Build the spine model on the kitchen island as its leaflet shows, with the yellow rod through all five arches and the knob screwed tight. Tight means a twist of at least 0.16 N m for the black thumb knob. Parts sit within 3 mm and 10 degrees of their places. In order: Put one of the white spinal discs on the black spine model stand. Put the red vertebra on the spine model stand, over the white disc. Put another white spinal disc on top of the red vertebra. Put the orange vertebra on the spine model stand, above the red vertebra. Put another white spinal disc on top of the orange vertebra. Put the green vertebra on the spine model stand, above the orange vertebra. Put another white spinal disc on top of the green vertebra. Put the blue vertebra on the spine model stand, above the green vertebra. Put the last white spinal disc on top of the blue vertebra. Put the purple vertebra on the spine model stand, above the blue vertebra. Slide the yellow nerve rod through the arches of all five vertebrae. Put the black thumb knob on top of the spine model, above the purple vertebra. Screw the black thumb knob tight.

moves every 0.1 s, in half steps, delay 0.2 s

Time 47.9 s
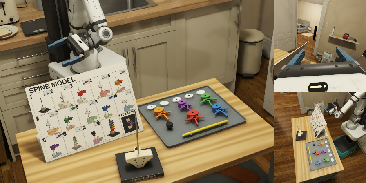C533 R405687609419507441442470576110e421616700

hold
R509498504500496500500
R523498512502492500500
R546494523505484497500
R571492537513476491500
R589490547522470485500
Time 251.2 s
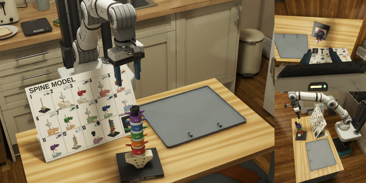C533 R482675531500600500414500450060e451643615

done
